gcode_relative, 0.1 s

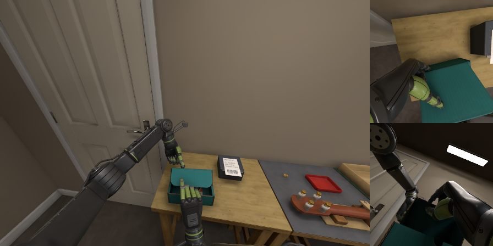R 426 73 1002, 93 35 14, -14 -3 99, 2, tips 15 36 123, 16 61 126, 7 45 63, -10 42 56, -22 42 51. L 540 92 970, -64 -51 -57, -58 -16 80, 66, tips 14 9 124, 15 -99 126, 6 -44 74, -10 -41 66, -22 -39 59. Base. Camera 114 15 1449, 87 13 -48, 15 -99 0

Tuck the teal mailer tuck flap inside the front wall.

T1 G91 G1 X0.8 Y-0.6 Z-2.4 A-0.5 B5.9 C0.1 S17.7
T1 M100 (index) -0.1 1.8 -1.0
T1 M100 (ring) 0.0 0.7 3.3
T1 M100 (little) -1.0 1.8 1.2
T2 G91 G1 X-0.5 Y-0.1 Z-0.1 A0.1 B-0.5 C-0.1 S49.8
